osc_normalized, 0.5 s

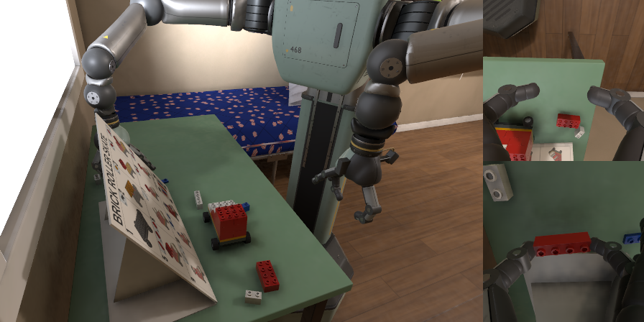R 571 -351 52, 0 12 -99, -94 34 4, 57, tips 0 -39 145, 23 86 141, 0 35 146, -23 89 140. L 380 252 132, -1 0 -100, 55 84 0, 50, tips 0 35 130, 23 -102 129, 0 -33 132, -23 -102 129. Base. Camera 927 355 530, -70 -51 -50, -62 79 5

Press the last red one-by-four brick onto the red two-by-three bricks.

[-0.403, 0.073, 0.244, 0.002, -0.007, -0.100, 0.34, 0.000, -0.013, 0.006, 0.000, -0.023, 0.010, 0.000, 0.013, 0.007, 0.000, -0.023, 0.016, -0.001, -0.003, 0.002, 0.000, 0.000, 0.000, 0.22, 0.000, 0.000, 0.000, 0.000, 0.000, 0.000, 0.000, 0.000, 0.000, 0.000, 0.000, 0.000, 0.000, 0.000, 0.000]
